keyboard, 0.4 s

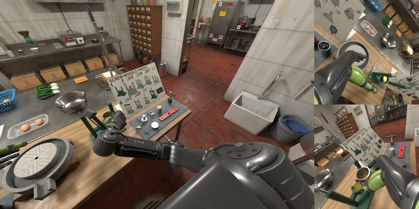R -238 416 356, -68 54 50, 59 0 81, 29, tips 14 15 124, 14 73 125, 6 45 62, -10 43 55, -22 42 51. L -454 338 162, 42 46 78, 84 -51 -15, 96, tips 15 12 123, 21 -106 124, 4 -106 125, -13 -107 122, -28 -104 102. Base. Camera 607, 0 68 73, 100 0 0

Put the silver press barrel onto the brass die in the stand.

R> a54 f5 w25 e7 x15
